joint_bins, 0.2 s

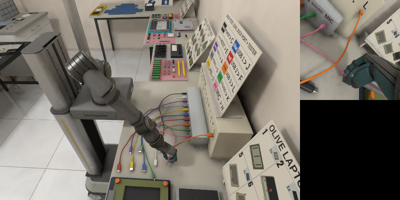R joints 83 48 40 118 30 -11 -76, 401 -282 32, -1 -5 -100, 95 -31 0, 5, tips 13 30 104, 20 47 105, 5 47 105. Torso joints 586. Base. Camera 390 -709 776, -10 74 -67, 100 8 -5

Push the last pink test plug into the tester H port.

130 110 130 130 125 152 126 0 128 128 128 128 128 128 128 128 128 128 128 128 128
